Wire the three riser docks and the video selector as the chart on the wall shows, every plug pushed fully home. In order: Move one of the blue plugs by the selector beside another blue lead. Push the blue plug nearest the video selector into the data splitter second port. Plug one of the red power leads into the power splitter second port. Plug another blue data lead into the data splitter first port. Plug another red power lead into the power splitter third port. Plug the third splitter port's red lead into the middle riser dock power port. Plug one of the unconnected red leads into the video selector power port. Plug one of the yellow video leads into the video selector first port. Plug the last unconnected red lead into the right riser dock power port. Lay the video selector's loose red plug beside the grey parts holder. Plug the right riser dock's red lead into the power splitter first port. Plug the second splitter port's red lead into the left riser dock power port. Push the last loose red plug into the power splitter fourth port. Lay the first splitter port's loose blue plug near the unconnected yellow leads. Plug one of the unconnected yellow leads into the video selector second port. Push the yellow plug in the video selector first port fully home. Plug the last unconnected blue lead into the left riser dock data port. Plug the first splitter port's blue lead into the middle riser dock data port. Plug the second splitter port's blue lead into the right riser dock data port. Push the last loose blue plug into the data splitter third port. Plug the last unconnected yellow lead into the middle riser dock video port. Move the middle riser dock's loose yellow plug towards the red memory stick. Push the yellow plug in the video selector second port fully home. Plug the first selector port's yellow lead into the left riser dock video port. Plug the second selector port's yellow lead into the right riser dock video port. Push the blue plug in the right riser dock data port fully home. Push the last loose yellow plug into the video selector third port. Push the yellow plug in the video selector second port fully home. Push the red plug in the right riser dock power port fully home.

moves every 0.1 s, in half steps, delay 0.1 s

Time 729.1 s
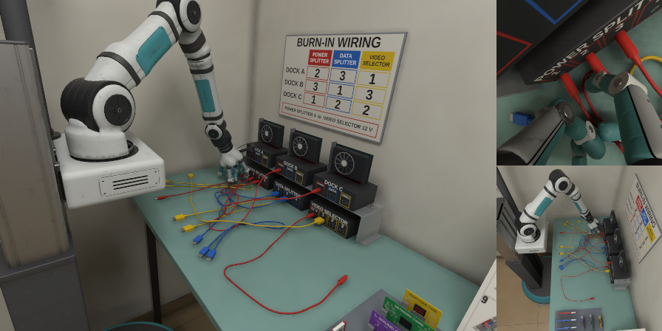C522 R499622529540587527428548450039t500528600i523493647m516522608r484522608l476492647e452477470

hold
hold
Ri491503500l509503500
hold
Ri491503500l509503500
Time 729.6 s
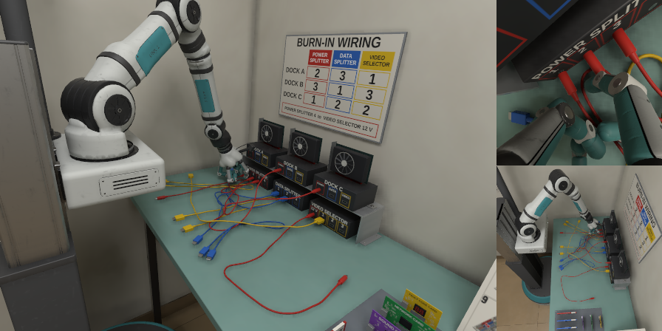C522 R499622528540587527428548450039t500528600i520494647m516522608r484522608l480494647e452477470

Ri489503498l510503499
Ri489503497l511503497
Rl509503497
Ri493502497l509503496
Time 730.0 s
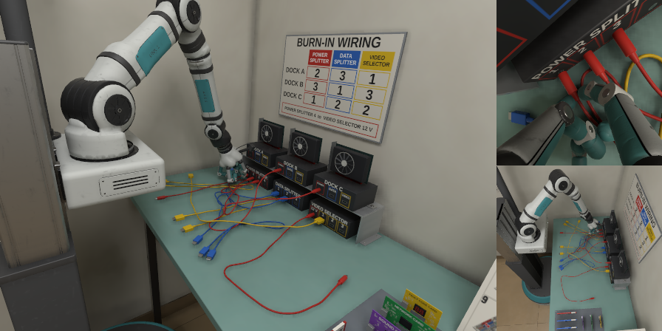C522 R499622528540587527428548450039t500528600i509497646m516522608r484522608l490497647e452477470

Ri489503494l514504493
Ri485504491l516504491
Ri482504488l517504489
Ri481503487l519504487
